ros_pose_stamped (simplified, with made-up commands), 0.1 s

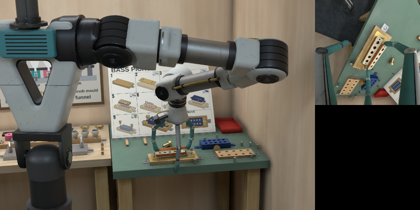R 413 -305 33, 27 9 -96, 93 23 28, 122, tips 0 -72 200, 56 32 199, -55 35 199. Base. Camera -1154 -473 653, 95 13 -27, 13 -99 -3
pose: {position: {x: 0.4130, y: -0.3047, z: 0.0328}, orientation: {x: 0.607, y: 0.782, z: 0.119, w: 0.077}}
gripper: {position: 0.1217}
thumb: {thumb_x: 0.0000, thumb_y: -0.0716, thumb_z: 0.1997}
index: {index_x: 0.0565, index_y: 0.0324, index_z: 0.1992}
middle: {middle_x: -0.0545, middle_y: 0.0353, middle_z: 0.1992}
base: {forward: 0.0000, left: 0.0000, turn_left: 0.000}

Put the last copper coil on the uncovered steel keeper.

pose: {position: {x: 0.4148, y: -0.3063, z: 0.0315}, orientation: {x: 0.609, y: 0.781, z: 0.118, w: 0.075}}
gripper: {position: 0.1062}
thumb: {thumb_x: 0.0000, thumb_y: -0.0707, thumb_z: 0.1994}
index: {index_x: 0.0416, index_y: 0.0295, index_z: 0.1996}
middle: {middle_x: -0.0400, middle_y: 0.0306, middle_z: 0.1996}
base: {forward: 0.0000, left: 0.0001, turn_left: 0.000}
